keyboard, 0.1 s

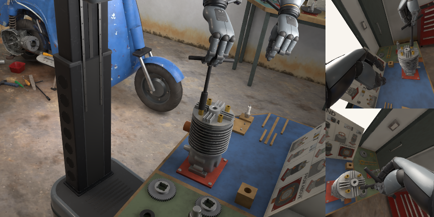R 170 372 820, -18 98 -6, 29 0 -96, 0, tips 17 37 123, 24 52 124, 6 54 124, -13 53 120. L 385 411 980, -27 95 -14, -4 13 99, 8, tips 17 -30 123, 25 -63 125, 6 -44 75, -13 -40 66. Base. Camera 755, 5 55 83, 100 -9 0

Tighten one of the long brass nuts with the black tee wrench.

R> a1 s4 i1 l1 x1
